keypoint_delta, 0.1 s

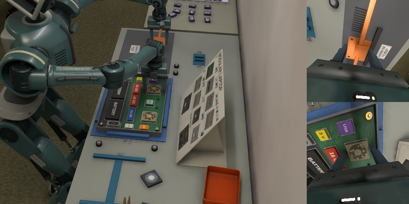R 25 1191 1530, 0 100 0, 99 0 -11, 72. L 49 1140 1848, 2 100 -1, -99 2 11, 61. Base. Camera 1220, 1 64 77, 100 -2 0

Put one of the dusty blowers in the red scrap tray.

R500500499516500499484500502 L500499500510501499490501501
